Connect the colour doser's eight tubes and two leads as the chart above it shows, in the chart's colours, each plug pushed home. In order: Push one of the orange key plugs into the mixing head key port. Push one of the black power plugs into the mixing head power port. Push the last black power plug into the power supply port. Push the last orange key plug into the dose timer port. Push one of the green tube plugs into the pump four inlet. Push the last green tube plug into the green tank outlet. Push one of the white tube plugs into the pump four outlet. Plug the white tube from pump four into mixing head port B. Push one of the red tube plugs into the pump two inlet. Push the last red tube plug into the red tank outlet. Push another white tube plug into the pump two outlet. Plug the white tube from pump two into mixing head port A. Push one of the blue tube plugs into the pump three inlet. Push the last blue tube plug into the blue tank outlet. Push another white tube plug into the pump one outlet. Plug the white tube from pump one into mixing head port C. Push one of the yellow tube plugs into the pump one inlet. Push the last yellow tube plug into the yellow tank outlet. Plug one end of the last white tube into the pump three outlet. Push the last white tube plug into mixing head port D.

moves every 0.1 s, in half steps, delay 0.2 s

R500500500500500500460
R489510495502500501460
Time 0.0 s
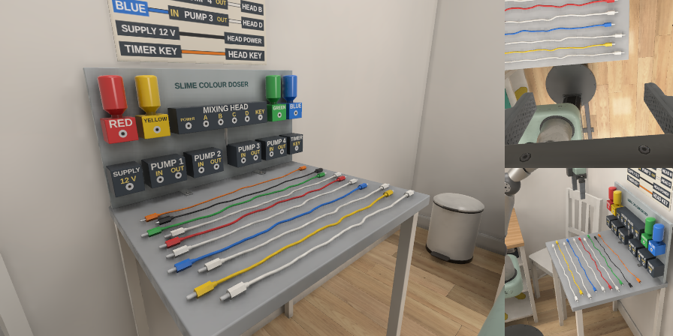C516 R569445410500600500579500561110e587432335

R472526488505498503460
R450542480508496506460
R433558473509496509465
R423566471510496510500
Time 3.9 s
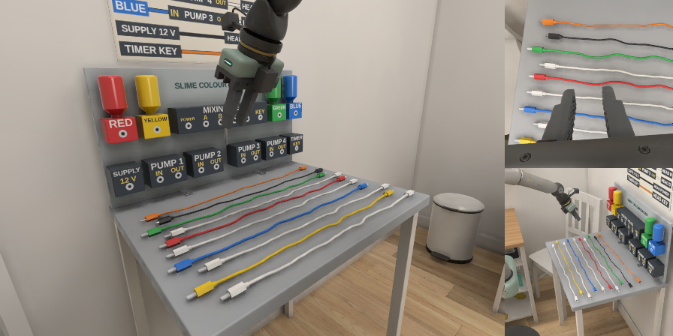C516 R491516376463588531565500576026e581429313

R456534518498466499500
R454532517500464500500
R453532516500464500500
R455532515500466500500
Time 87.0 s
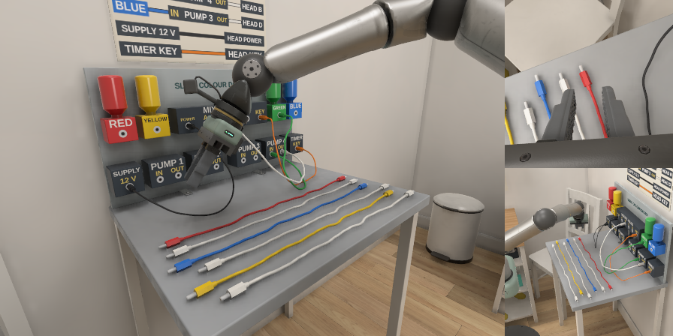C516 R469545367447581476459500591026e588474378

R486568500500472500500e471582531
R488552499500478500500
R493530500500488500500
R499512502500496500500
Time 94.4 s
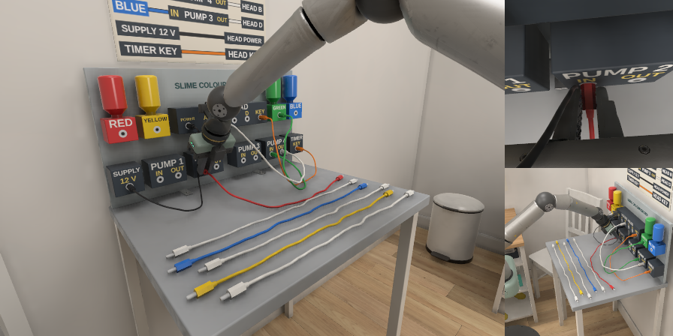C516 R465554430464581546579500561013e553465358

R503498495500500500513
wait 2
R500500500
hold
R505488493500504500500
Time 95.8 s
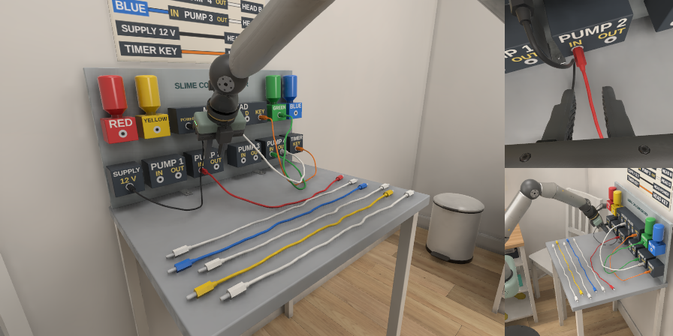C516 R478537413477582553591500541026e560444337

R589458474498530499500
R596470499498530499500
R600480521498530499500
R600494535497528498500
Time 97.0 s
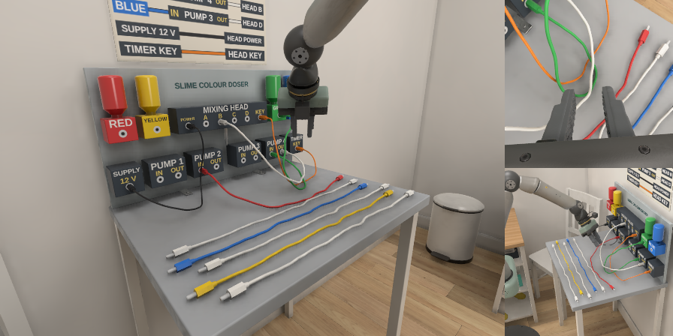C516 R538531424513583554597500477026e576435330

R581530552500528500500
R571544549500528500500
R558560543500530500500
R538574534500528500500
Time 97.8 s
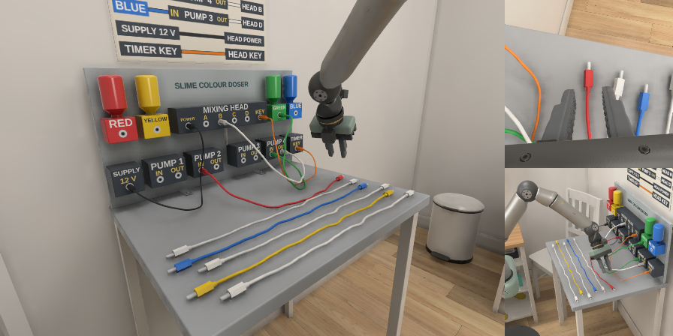C516 R564556443534584542578500437026e568450352

R500516503
hold
hold
R499500502
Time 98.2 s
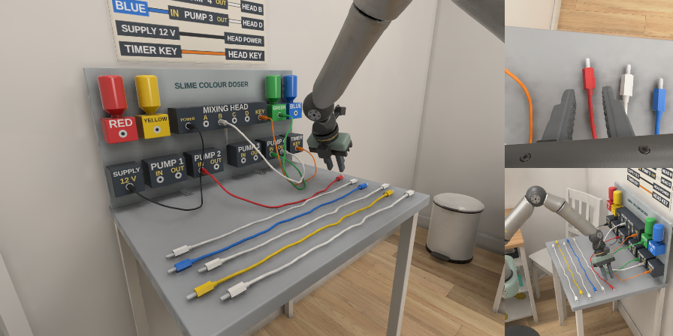C516 R564561444536584540575500434026e566453354

R504512505
R508524510e503514517
R511530515
R513532516
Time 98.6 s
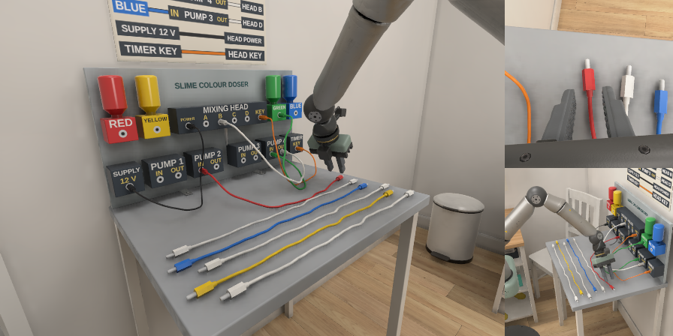C516 R565563445536584540575500434026e566455356

R511528512
R510522510
R505512506
hold
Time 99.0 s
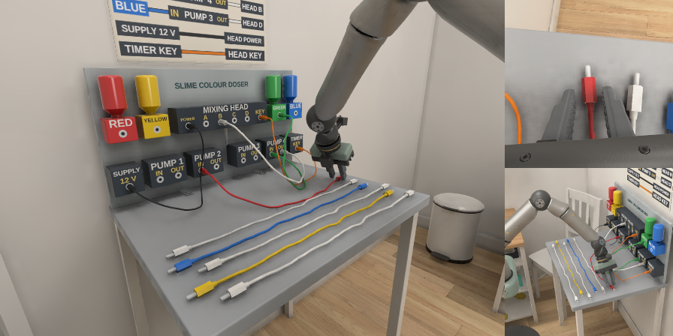C516 R568569448536584540575500434026e566459360

hold
R500500500500500500474
hold
hold
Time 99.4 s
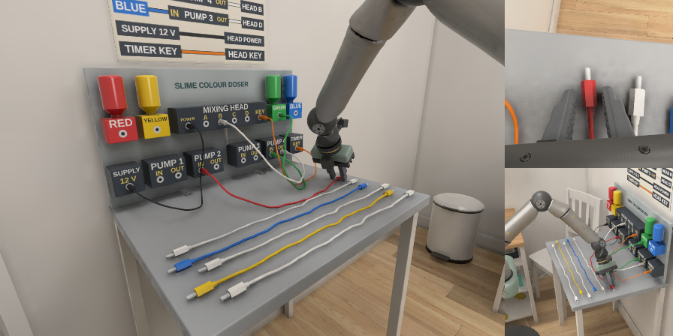C516 R568570448536584541575500434013e566459360

hold
R500496500500498500500
R497476498500494500500
R497452491500490500500
R501434471500486500500
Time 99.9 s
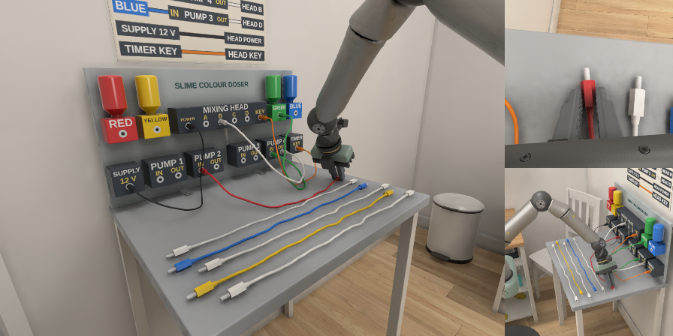C516 R568569448536584541576500435014e566458359

R504428449500482500500
R505436426500478500500
R502448413500478500500
R481454411500478500500
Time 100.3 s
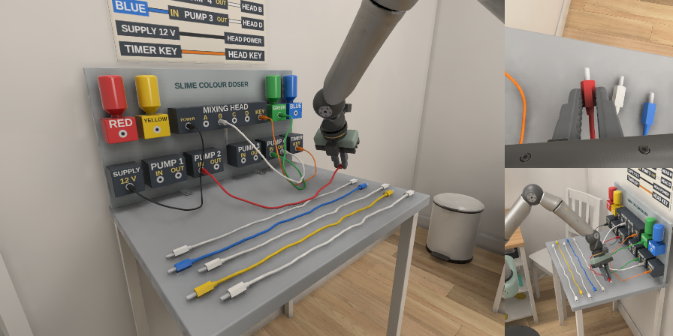C516 R568555440530584546583500445014e572444346

R457458414498476499500
R436466424498476499500
R420472432498478499500
R411474438497478500500e508484464
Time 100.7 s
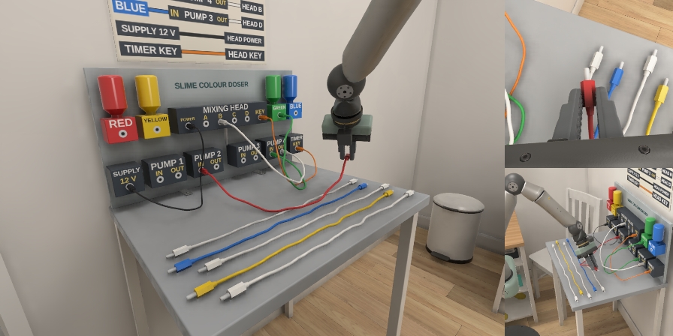C516 R562545420521584550592500461014e577434328

R409474441499478502500e506488470
R412476444500480500500
R409478441500478500500
R408476443500478500500
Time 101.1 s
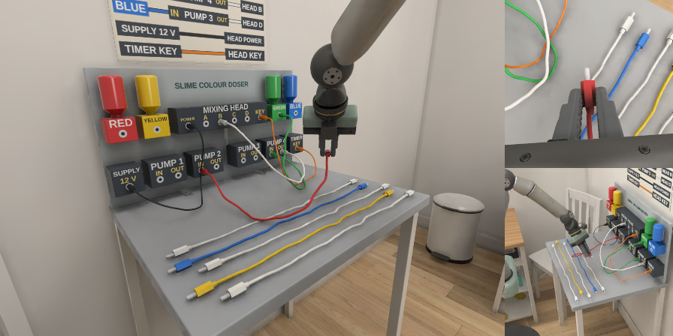C516 R540538405512584553598500479014e578431321

R408474443500478500500
R409476441499478502500
R409476441499478502500
R411476443500478500500
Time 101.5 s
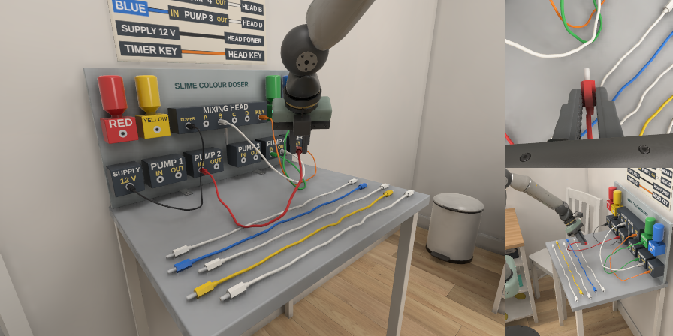C516 R522533394504584554600500494014e576430316

R408476443500478500500
R411476443500478500500
R408476443500478500500
R403476450500478500500
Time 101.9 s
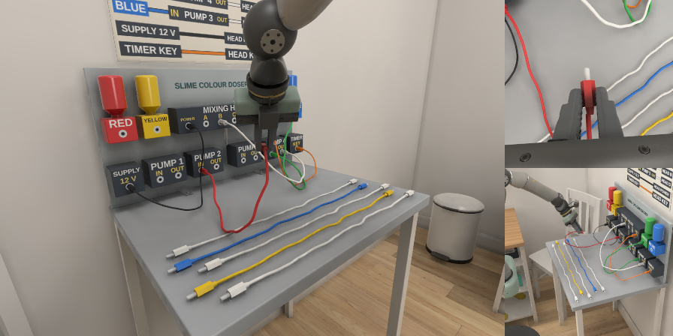C516 R502528381494584554599500511014e573431314

R401478460499476502500
R397482477499476502500
R393484496500476500500
R390490514500476500500
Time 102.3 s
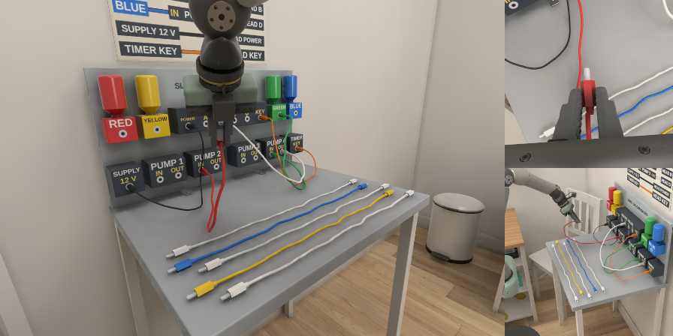C516 R477522371484584552595500530014e564434316

R395492529500476503500e445544547
R399494537500478503500e445548552
R403498545502478501500
R413502551502478501500
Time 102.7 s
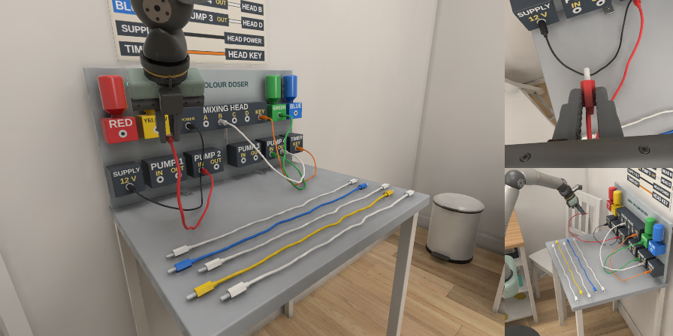C516 R456520375476584548589500545013e551443326

R426506558500480503500
R445506554500484503500
R464506545502488501500
R482502526
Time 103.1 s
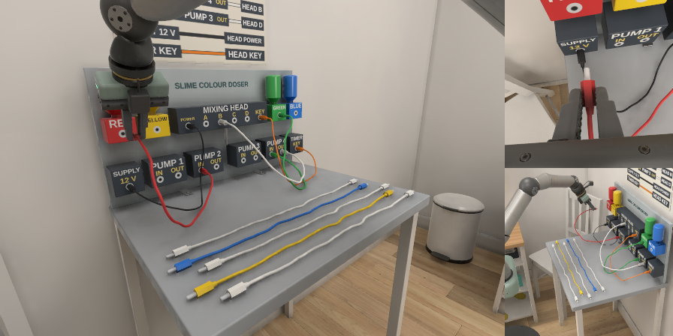C516 R437521387468584543581500559013e541456335

R493500510
hold
hold
R491502516
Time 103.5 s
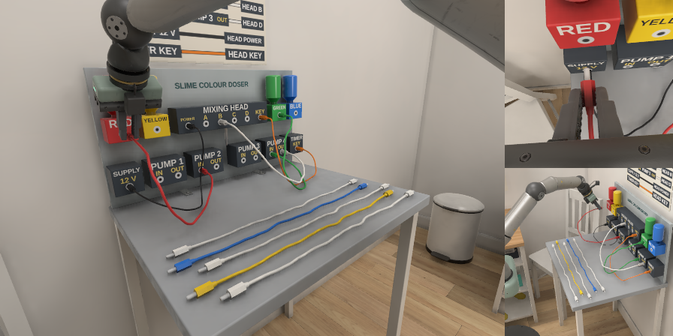C516 R434521391467584543579500561013e539459338

R481502531498502499500
R478502531
R478500524
R482498522
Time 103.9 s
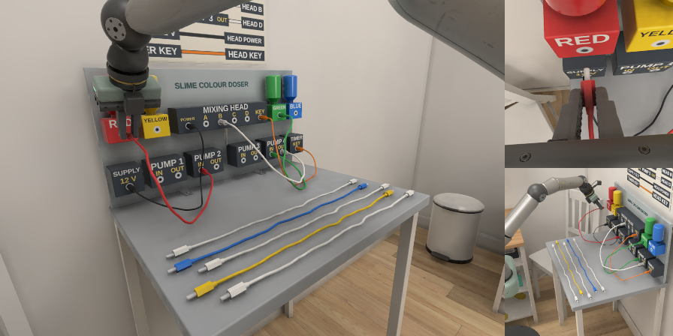C516 R432522395468584543580500560013e535465340

R485500521
R485500521
R485500521
R486500520
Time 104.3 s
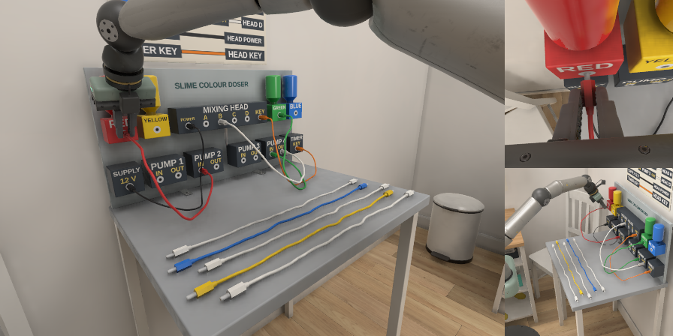C516 R429522399468585542580500560013e531471341

R492500511
R497500505
R504500498
R504500498
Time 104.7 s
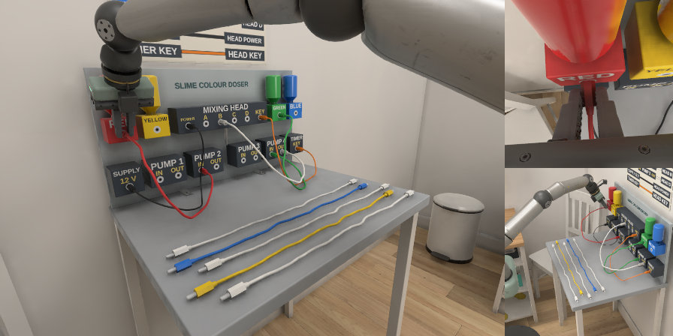C516 R428522400469585542580500560013e530472341

R504500498
hold
hold
R504500498498500499513
hold
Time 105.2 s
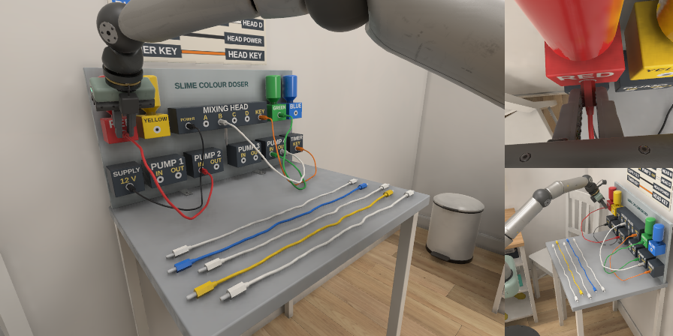C516 R428522400467584543580500561013e531470341

hold
hold
R503492495500496500500
R508478489502488501500
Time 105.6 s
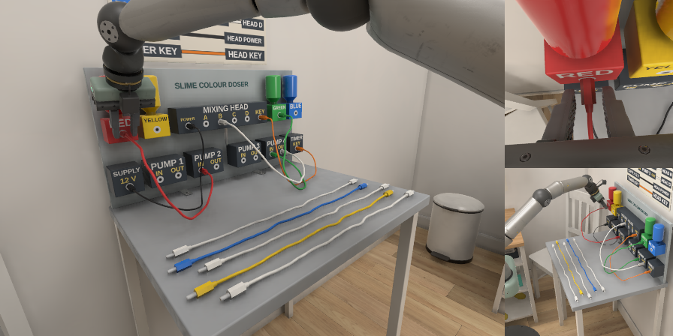C516 R428522400467585542579500561026e532470341

R518468481502478501500
R528472471500470500500
R538488466500466500500e570446515
R547514460500464500500
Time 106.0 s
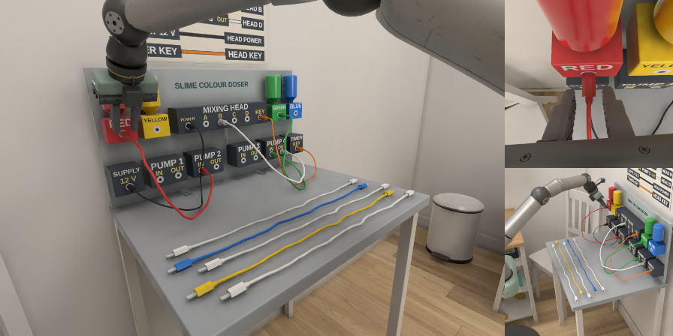C516 R431517396462584539571500570026e540461342

R553530456502462501500
R555534453500462503500
R555534456499462502500
R555534456497462500500
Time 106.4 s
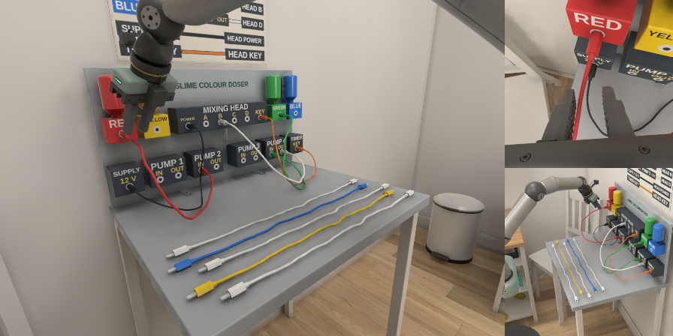C516 R442520387452583528549499587026e556451345

R553536456500462500500
R554536457500462500500
R554536457499462502500
R554534457499462502500e562516548
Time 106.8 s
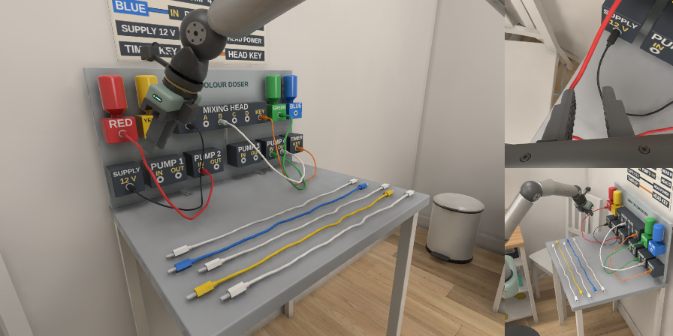C516 R454528377445583513522499598026e570448350

R553536456497462500500
R553536459497462500500
R547536460499462502500
R540540464499462502500
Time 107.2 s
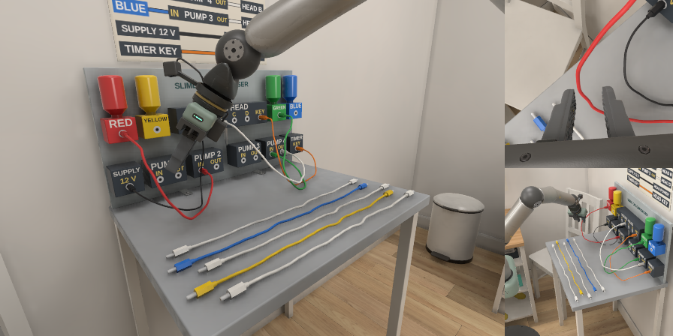C516 R466536367443582496493500600026e583452360

R531546470499464502500
R520550478500464500500
R505556486500464500500
R489562495497466500500
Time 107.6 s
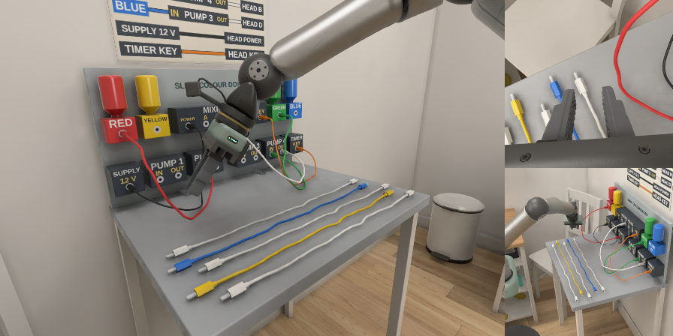C516 R474545360445581480465500594026e589463371

R484558499497470500500
R486548500500476500500
R490532500500484500500
R496514499
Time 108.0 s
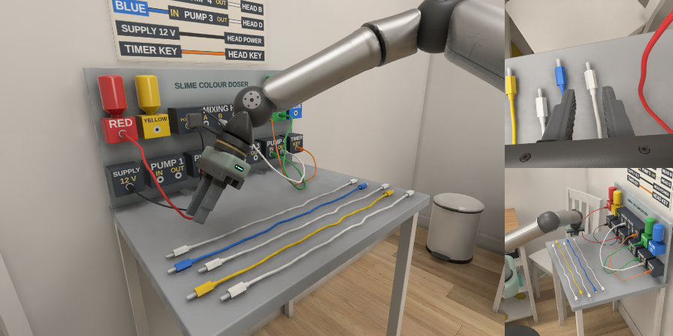C516 R472558358452581466443500582026e584480380

hold
hold
hold
R492512497
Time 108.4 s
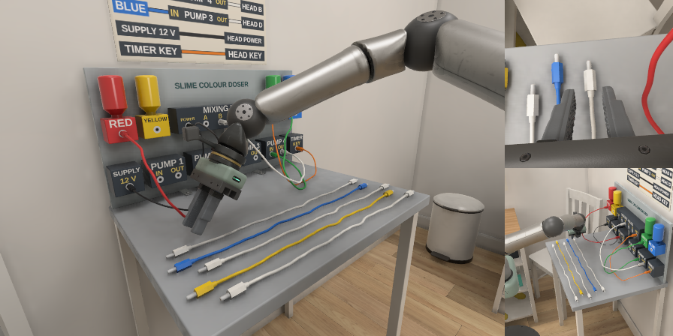C516 R471561358454581464439500579026e583482381

R486524492
R481530489
R482530487
R484528489
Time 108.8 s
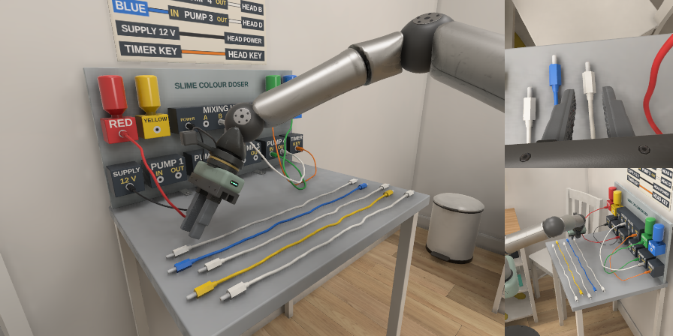C516 R469564357454581464439501579026e580484381

R487522491
R493512495
hold
hold
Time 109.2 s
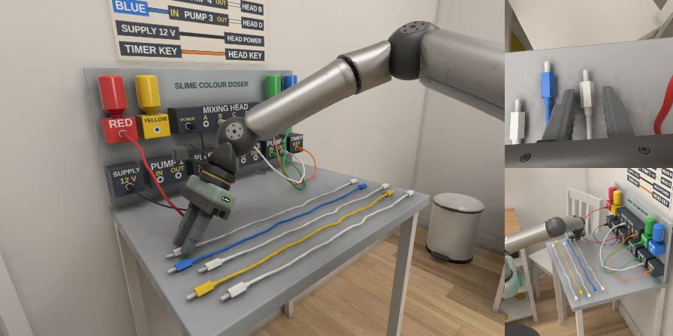C516 R466570355454581464439501579026e576486381

R500500500500500500474
hold
hold
hold
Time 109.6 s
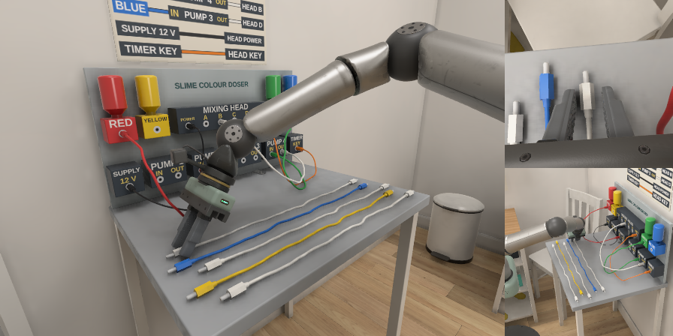C516 R466570355454581464439501579014e576486381

R500496500500502500500
R502476501500508500500
R505454503500514500500
R508428506500522500500e526434474
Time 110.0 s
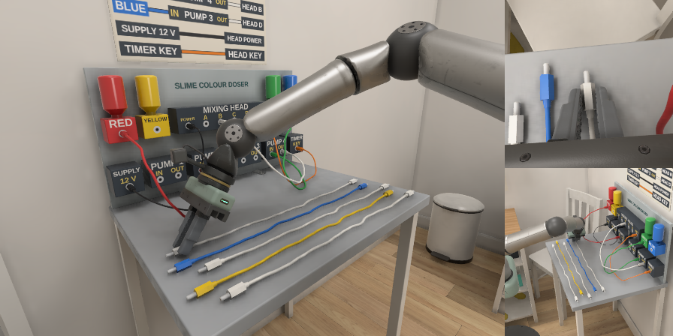C516 R466566355452581466443501582014e576484381

R510410510500530500500e533416460
R520402514500532500500e540408450
R526402518500534500500e546410444
R533408526500534500500
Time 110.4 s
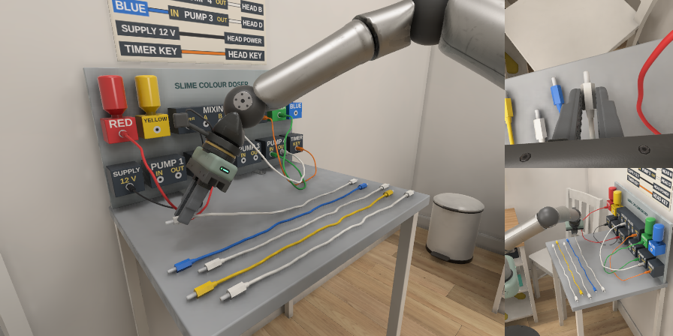C516 R469549357446581476460500592014e584466372

R537416531500534500500
R546428539500534500500
R556444549500534500500
R566464559500534500500
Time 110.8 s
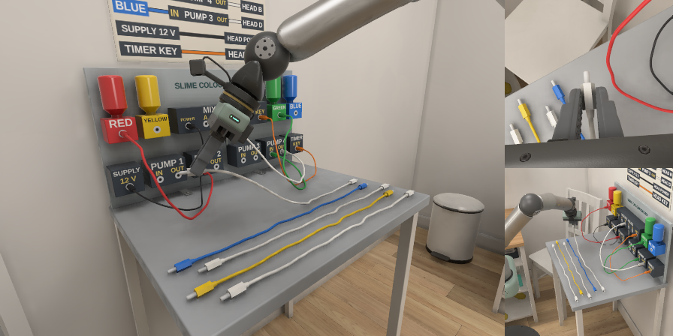C516 R479529366441581494489500599014e595449358

R570480564498534499500
R567494569498536499500
R559508573501536498500
R542522573501536498500
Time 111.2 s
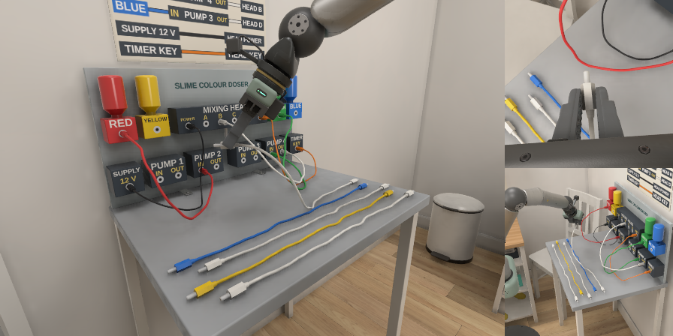C516 R492525378442581507513501599014e605441347

R522534574500536500500
R500546573500534500500
R484558572501534498500
R472566571501536496500
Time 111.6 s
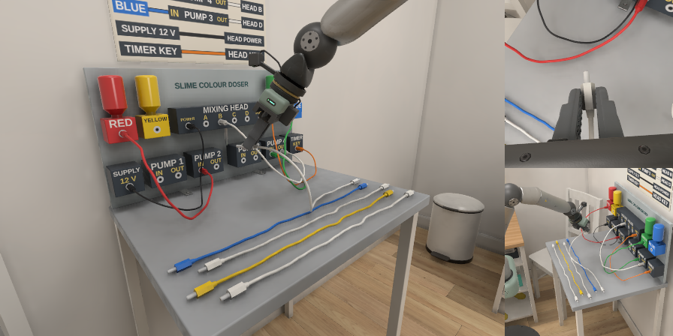C516 R498534397447581524542501591014e599439345

R466566569499534494500
R464562570499534494500
R462556569498534496500
R461542566502530501500
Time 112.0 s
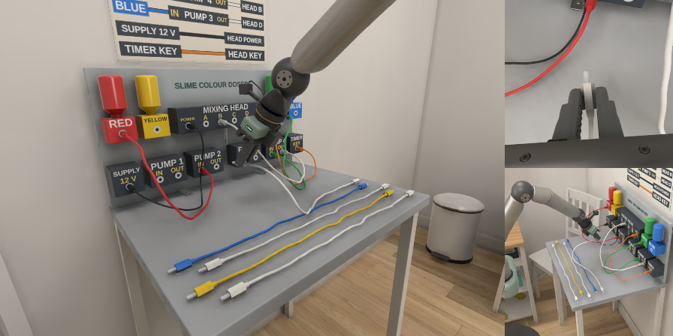C516 R490548412457583535564501577014e577444348

R465528564508526506500
R468516553507522505500e441530500
R472508544504516501500e459528506
R486504527503510500500
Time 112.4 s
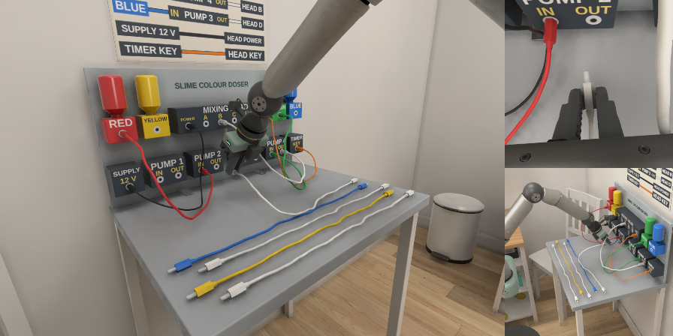C516 R484553424462581544577501564014e561452350

hold
R500500500500500500500
hold
hold
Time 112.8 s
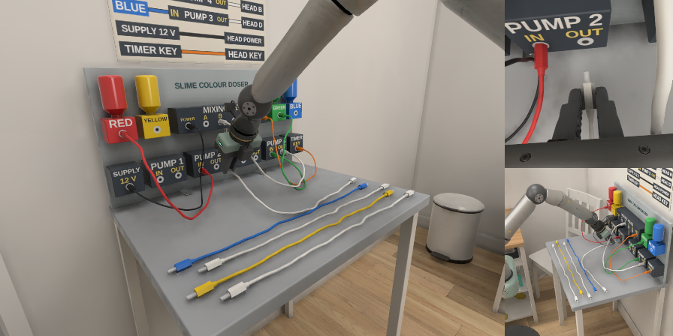C516 R482554427464581547579500561014e558454350

hold
hold
hold
hold
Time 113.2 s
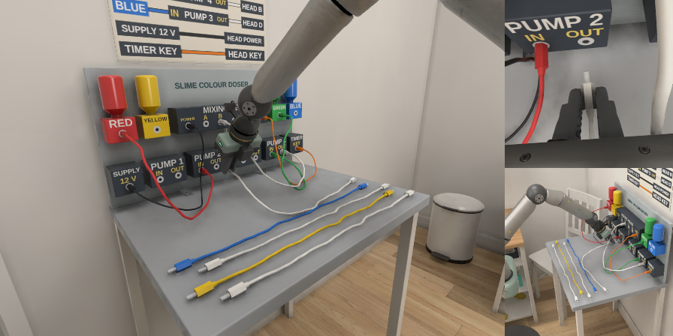C516 R482554427464581546579500561014e558454350

hold
hold
hold
R489500516500502500500
R477500533498504499500
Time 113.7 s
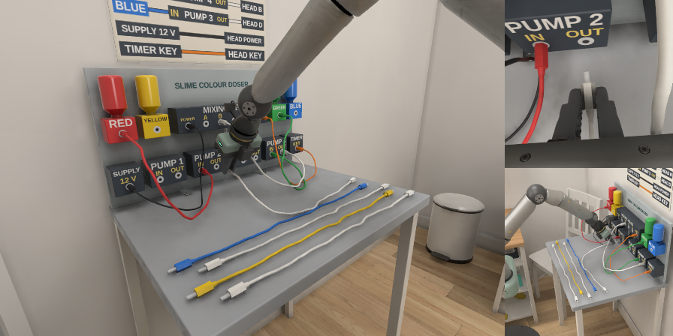C516 R482554428464581547579500561014e558454350

R476502534
R479500530500502500500
R481500523
R482500519
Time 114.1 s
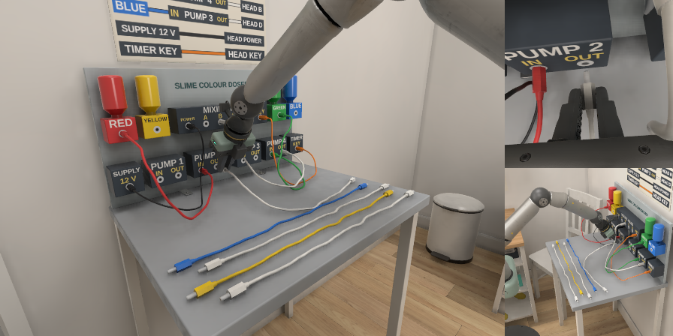C516 R477554434466582547581500559014e556460355

R481500523
R484500523
R486500520
hold
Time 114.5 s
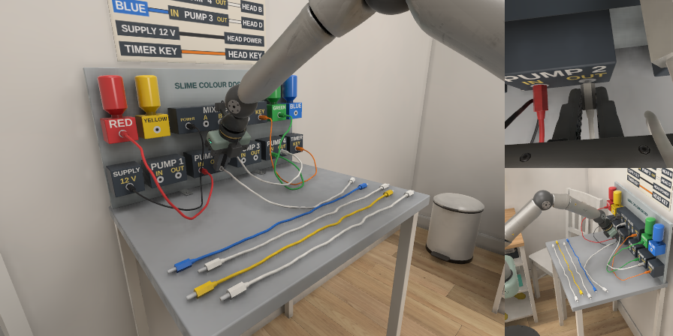C516 R475554437467582546581500559014e554464358

R497500505
R503500500
R504500498
hold
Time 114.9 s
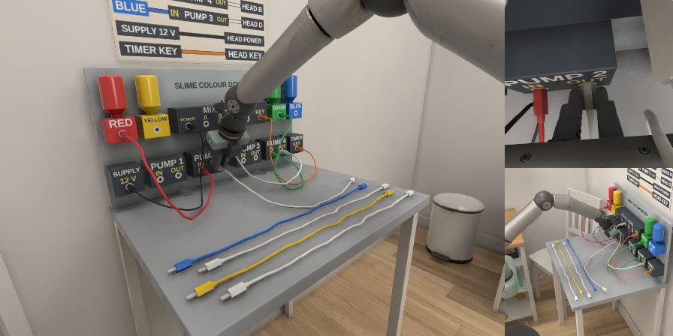C516 R475554437466582546581500559014e555463357

hold
R504500498500500500512
hold
R501498498
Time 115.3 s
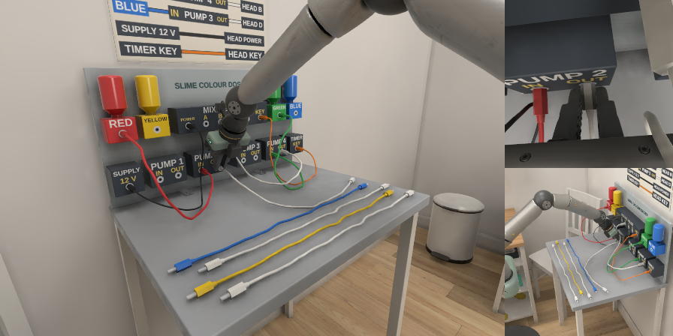C516 R475554437465581547581500559026e555463357

hold
R503488492500504500500
R513470482498510499500
R525452464498516499500
